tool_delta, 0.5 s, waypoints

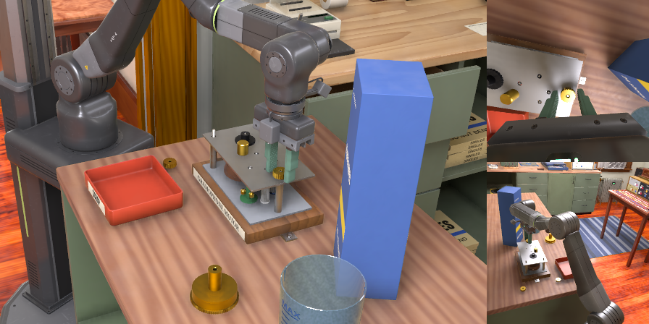R 91 726 1158, 0 100 0, 67 0 -74, 37. Base. Camera 850, 2 52 85, 100 -3 0

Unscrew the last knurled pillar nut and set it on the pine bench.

R500500500500500538463
